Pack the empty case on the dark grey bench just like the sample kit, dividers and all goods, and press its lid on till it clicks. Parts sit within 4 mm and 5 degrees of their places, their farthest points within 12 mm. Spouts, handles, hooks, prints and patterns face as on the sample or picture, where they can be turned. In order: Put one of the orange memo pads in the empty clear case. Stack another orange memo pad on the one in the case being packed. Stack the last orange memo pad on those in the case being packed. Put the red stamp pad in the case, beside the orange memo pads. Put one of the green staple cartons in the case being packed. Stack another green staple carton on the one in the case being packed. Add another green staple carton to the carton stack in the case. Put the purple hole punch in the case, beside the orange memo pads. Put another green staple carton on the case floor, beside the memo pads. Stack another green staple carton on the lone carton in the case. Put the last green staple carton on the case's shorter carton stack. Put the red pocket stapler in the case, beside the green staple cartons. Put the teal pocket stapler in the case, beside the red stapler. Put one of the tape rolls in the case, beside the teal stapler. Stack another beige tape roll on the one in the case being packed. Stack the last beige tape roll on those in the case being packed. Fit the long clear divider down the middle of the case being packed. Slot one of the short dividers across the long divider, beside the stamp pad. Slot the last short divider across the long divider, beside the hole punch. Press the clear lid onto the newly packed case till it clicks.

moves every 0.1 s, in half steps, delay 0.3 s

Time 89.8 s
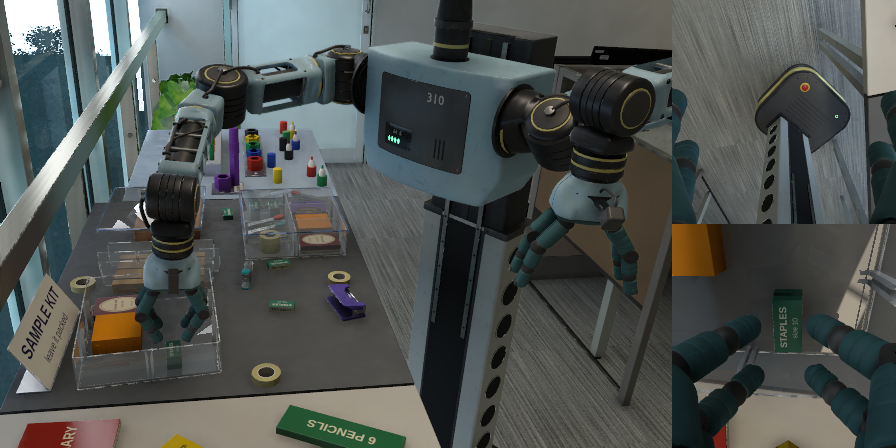C525 R440641461493600498597508524026t519479630i519522631m481522631r481479631e450569538 L577598427500600500400500508112t519566631i519434631m481434631r481566631e643537466

R500420502
R500454504
hold
hold
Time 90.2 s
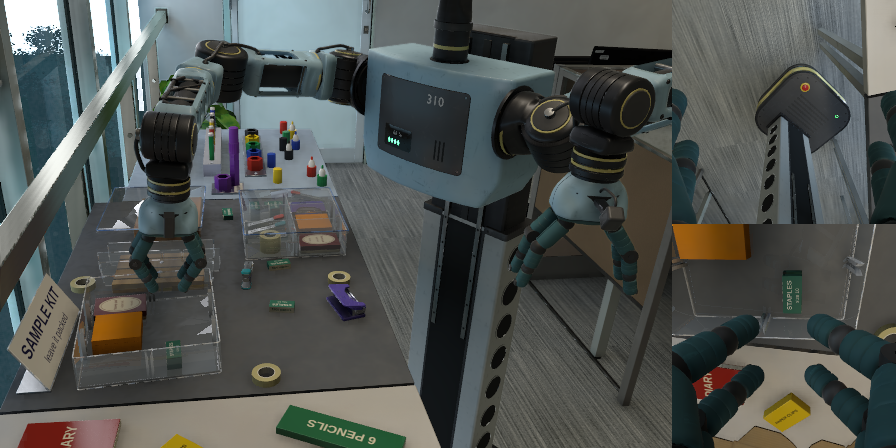C525 R440620461493600498597508524027t519478630i519522631m481522631r481479631e450560539 L577598427500600500400500508112t519566631i519434631m481434631r481566631e643538466

hold
Rt500500501
hold
B500499501
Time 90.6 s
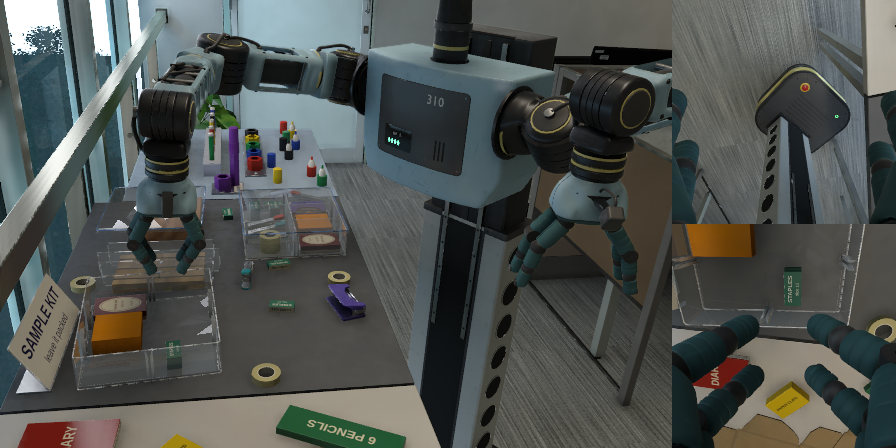C525 R440616461493600498597507524028t519478631i519522631m481522631r481479631e450559539 L577598427500600500400500508112t519566631i519434631m481434631r481566631e643538466

B502494511
B504485528
R498500504 B507476546
B509471555
B509472554
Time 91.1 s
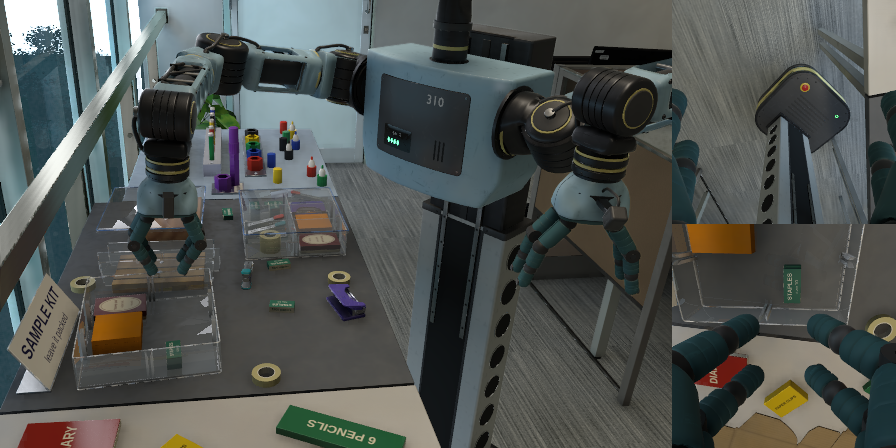C525 R441616458493600498596508527027t519478631i519522631m481522631r481479631e448559537 L579598428500600500400500505112t519566631i519434631m481434631r481566631e643538470

B507478543
B504488525
hold
hold
